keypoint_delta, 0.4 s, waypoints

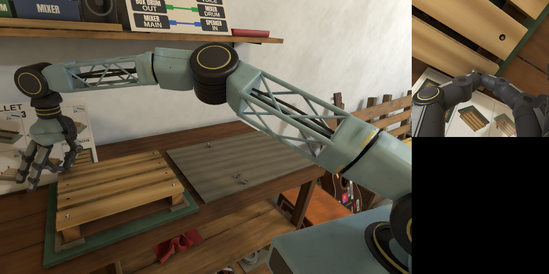R -434 431 599, -1 100 1, -53 0 -84, 0, tips 0 -10 172, 30 105 172, 0 8 175, -30 106 171. Base. Camera 546, 3 45 89, 100 -6 0

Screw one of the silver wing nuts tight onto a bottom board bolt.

R502503501512500491488500507t500495502i500500499m500503500r500500500 B500500500
